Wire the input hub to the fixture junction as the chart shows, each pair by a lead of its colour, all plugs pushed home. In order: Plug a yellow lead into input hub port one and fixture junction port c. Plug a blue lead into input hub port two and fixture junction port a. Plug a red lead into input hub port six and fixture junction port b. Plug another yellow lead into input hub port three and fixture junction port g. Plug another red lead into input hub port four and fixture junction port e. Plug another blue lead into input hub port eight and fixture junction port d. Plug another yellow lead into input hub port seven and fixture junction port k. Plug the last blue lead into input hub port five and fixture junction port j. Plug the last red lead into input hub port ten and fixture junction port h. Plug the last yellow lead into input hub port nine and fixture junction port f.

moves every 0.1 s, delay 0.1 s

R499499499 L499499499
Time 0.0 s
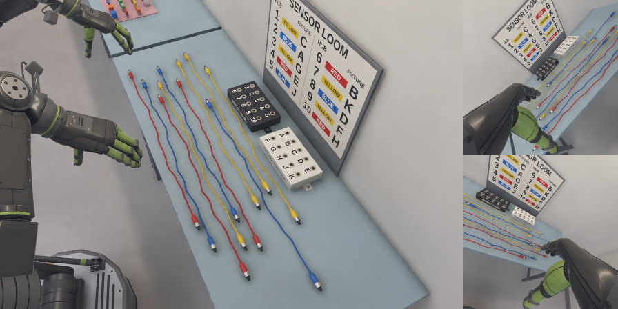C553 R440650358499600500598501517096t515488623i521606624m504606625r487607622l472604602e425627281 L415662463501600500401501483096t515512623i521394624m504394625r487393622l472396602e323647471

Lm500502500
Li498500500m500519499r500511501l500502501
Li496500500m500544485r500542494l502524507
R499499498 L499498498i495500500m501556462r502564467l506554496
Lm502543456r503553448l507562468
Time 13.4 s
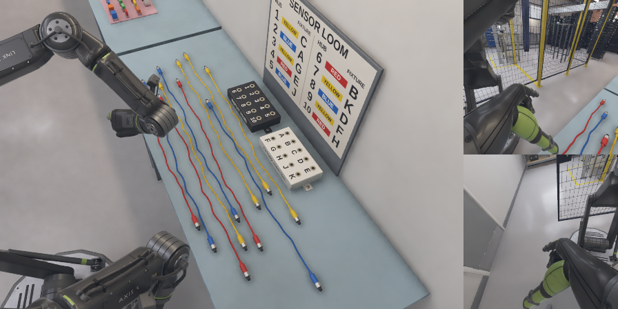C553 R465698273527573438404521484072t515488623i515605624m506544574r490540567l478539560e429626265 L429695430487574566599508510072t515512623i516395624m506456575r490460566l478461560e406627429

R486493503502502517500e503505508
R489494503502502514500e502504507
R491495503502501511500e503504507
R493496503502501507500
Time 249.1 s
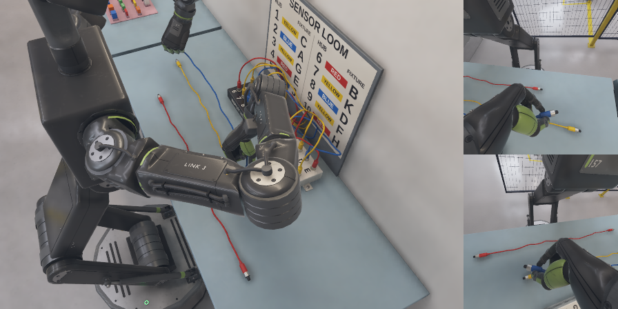C553 R515686378530589467412540525002t518534625i516559626m506544565r490542558l478541553e518623318 L457685504495587549541457580002t518466624i516442626m507455564r490458557l478459552e407626528

R532472499511512491500i501493498 L539472487501489485500t500494498i501508497
R539475497511511490500 L543476488500489486500i501506498
R544480495510511490500 L546479490500489486500t500492498i501508498
R546482495509511491500i501492497 L548482491501489486500t501490497i501509497e524485491
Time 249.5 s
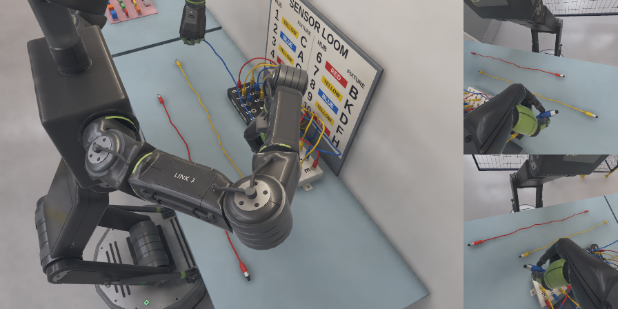C553 R532675378538589476424545547002t518534625i516559626m506544565r490542558l478541553e513622310 L477674499506587549517450585003t518466624i516442626m507455564r490458557l479459551e415620525

R547484494509510491500r500500499 L549485492501490487500t501489497i502511497
R548485494509509491500t501509497i501491497m500501499r500501499 L549486492500491487500t501488497i502512496r500499499
R547487495509509491500t501511497i501489497r500501498l500501499 L549487492500491486500t501487496i502513495m500500499
R545487498510510491500t501513496i502488496m500501498 L550488491501490486500t501487496i502514495l500499499e527492487
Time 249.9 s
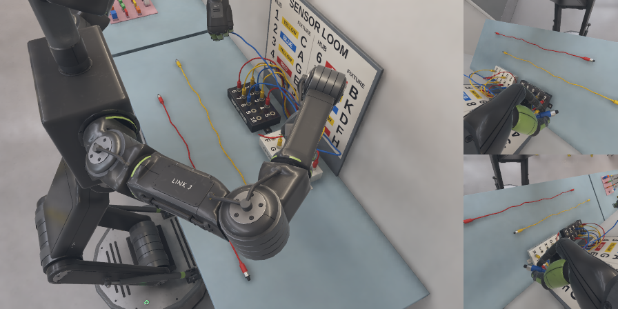C553 R554669376546587482438546564002t519535625i516559626m506545564r490543557l478541552e512623308 L499667495515585551494449586002t518466624i516442626m507455563r490457556l479459551e426615521

R540489502510510491500i502486495 L549490487501490487500e529492485
R533490509509509492500t501514495i502485494 L547491482501491487500e529492483
R521493521506507493500l501500499 L543494474500494490500e532493480
R508496532504505495500t501515495 L539497467500496494500e535495476
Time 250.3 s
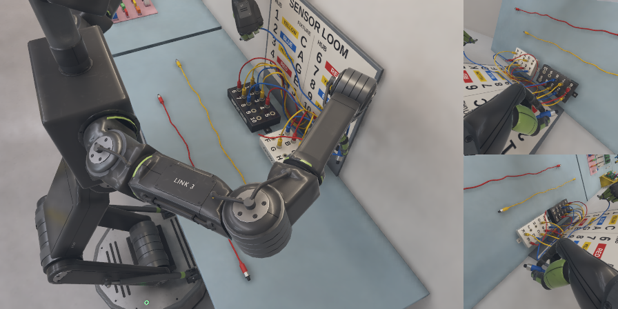C553 R569665380553584486453543577002t520535625i516558625m506545563r490543557l478542551e514623311 L520663487521581554474451583002t518466624i516442626m507455563r490457556l478458551e440611513

R495500541i502486495 L534501461501498496500e537497472
R485504545501500499500t500513496i502487496e510491526 L528506458e535500471
R477510544502500499500t499509497i501492497m500500499r500501499 L524512458499501498500e532504473
R471516537505500500500t499506498i501493498m500499500r500501500l500500501 L521518462497500496500t501489496i502512496e525508479
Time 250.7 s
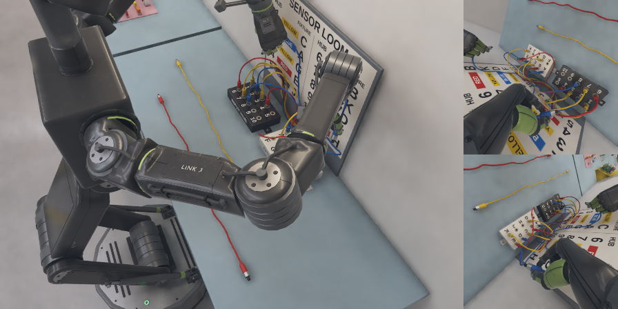C553 R565668399554583487456542579002t520535624i516558626m506545563r490543556l478542551e518620321 L535666469523581554471452583002t518466624i516442626m507455563r490457556l478458551e455611501

R470524522511500501500t498508497i501492497r500500501 L514524473493499492500t501487496i502513495e512514496
R473528508516501501500t499507498i501492498m500500501 L507527485489499488500i502514495e498518513
R476531500519502501500t499509497i501491497 L502530492487499485500e491521521
R480534498519502501500t499508498i501492498 L499534496487498485500e489523522
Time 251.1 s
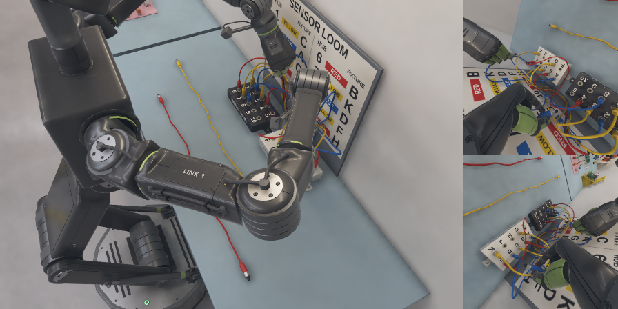C553 R554680405553585503457524587002t520534624i516559626m506545563r490543557l478542552e516627313 L540678459535583544463470588002t519466624i516443625m507455563r490457556l478458551e456617503

R486537498519501501500t499509498i501491497r500500499 L497537498487498486500e489526521
R492538498517501501500t499508498i501492498 L497538500488499488500e490528519
R496536498514501500500t499509497i501490497 L497536501490499490500t499488496i502512496
R497531499510501500500t499507498i501493498 L496532500493500492500t498492497i501508497
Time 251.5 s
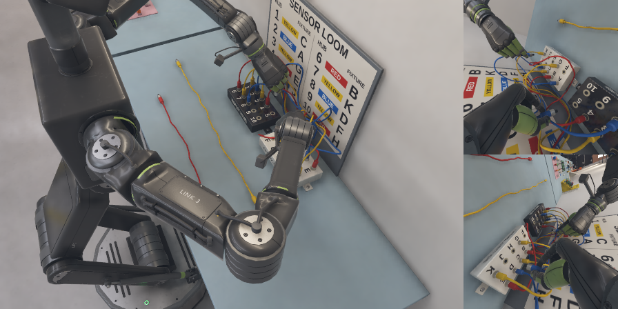C553 R550697405552582523459500591002t520535625i516559626m506545564r490543557l478542552e512639303 L540694458549582530457493590002t520466624i516443626m507455563r490457556l478458551e452629511

R497526499506501500500m500500501r500500501 L496527500496500495500t496494498i501507498m500500501l500501501
R498521499503500500500l501499501 L497521500498500497500r500501501
R498516500 L498516501499500499500m500500502l500501502
R498511501 L498511501r500501502
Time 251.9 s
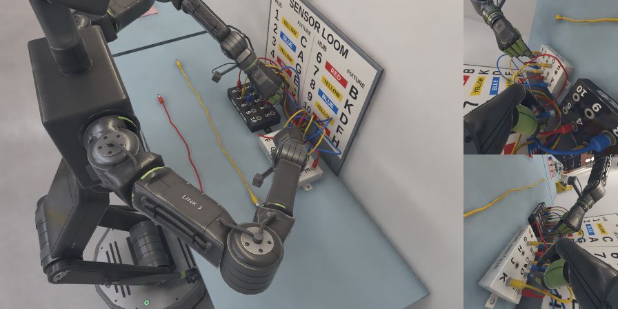C553 R549707404552581528459495591002t520534625i516559626m507545564r490543558l478541552e511644302 L540705458553580527457498590003t517467624i516442626m507455564r490458557l478459552e451639513

R498505500501500500500 L499506500
R499501500 L499501500
hold
hold
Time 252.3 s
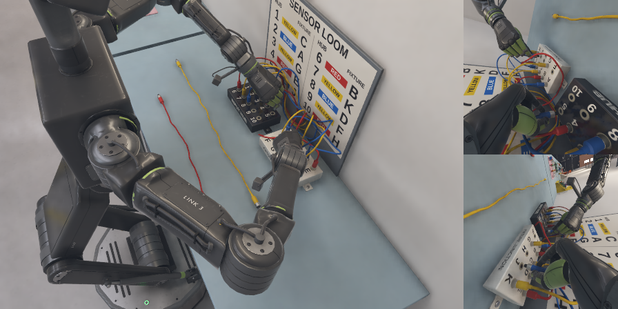C553 R549709404552580529459494591002t520534625i516559626m507545564r490543558l479541552e511645303 L540706458553580526457499590003t516467624i516442626m507455565r490458558l478459553e451640513

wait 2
R498498502 L498499501
L498498502
R498498502
hold
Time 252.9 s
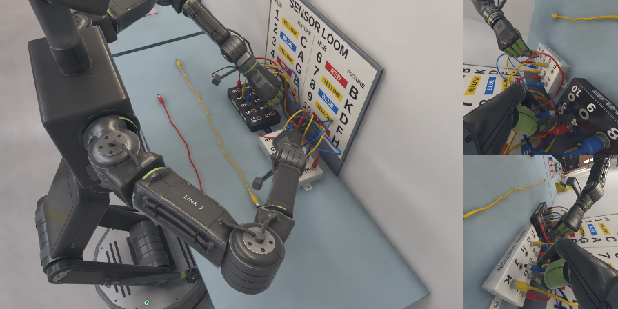C553 R549708405552580529459494591002t520534625i516559626m507545564r490543558l479541552e512644303 L540706459553580526457499590003t516467624i516442626m507455565r490458558l478459553e451640513

hold
hold
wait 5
R497501500495499498500 L497503499497499498500
R497504499491499496500 L496506498494499496500
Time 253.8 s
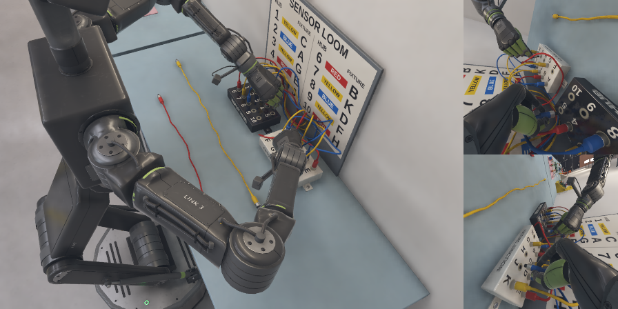C553 R549708405552581528459495591002t520534625i516559626m507545564r490543558l479541552e512644304 L540706459554580526457499590003t516467624i516442626m507455565r490458558l478459553e450641514

R497504500493500497500 L497506499
R498502501 L499503501
R499502500 L499503500
R500502500 L499503500
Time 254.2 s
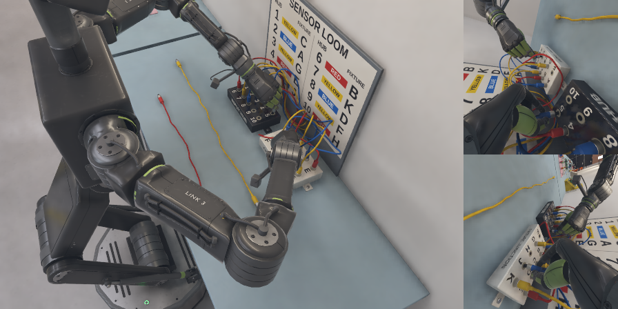C553 R549710405555581522459504591002t520534625i516559626m507545564r490543558l479541552e513643305 L539709458556580523457505590003t516467624i516442626m507455565r490458558l478459553e449645515

R501501501 L500502501
R502500502e503498503 L502501502
R502500502e503498503 L502501502t500492498i501508497l501500500
R501500501500500499500e501499502 L501501502500500499500t500491498i501510497r499499499
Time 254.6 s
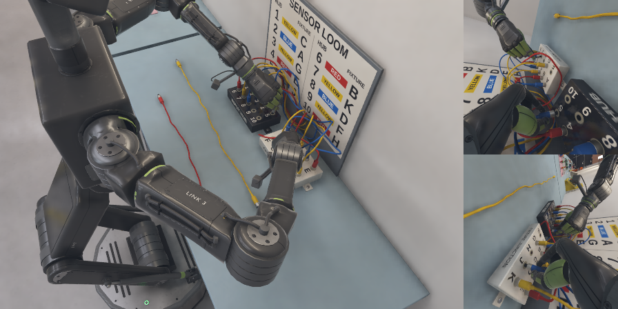C553 R550711405555581522459504591002t520534625i516559626m507545564r490543558l479541552e514643306 L540710458556580523457505590003t516467624i516442626m507455565r490458558l478459553e450645514

R497501499502500494500e498502496 L496502500502500495500t500493499i501507498
R493502497504500490500 L492502497504500491500t500491498i501509498
R490502497506499489500i501491497 L490503496506500488500t502490497i502510497m500500499l500500499
R491503497505499489500t499509498i501490497 L491503498506500488500t503488496i502512496r500500499
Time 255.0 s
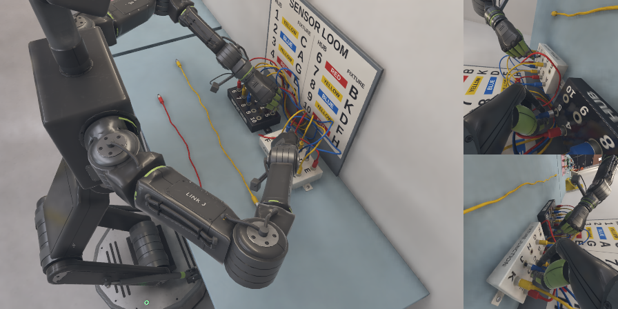C553 R549711404563574525459504591002t519535625i516559626m507545564r490543558l479541552e511647302 L539710458563573526457505590003t514466625i516442626m507455565r490457557l478459553e445656517

R495503497503500493500t500510497i502489496m500500499r500500499l500501499 L494502499503500493500t503487496i502513495m500500498l500499499
Rt500512496i502488495 Lt503486495i503514494
R499501500t500513496i502486495r500500498 Lt503485495i503515494
Rt501515495i503485495m500500499l500500499 Lr500499499
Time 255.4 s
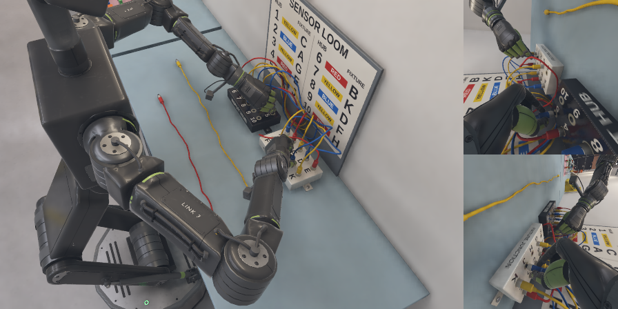C553 R547712404568567529459503591002t519535625i516558625m507545564r490543557l478542552e509650300 L538710457569567528458505591002t515466624i516443626m507455563r490457557l478458551e443660517

hold
hold
hold
hold
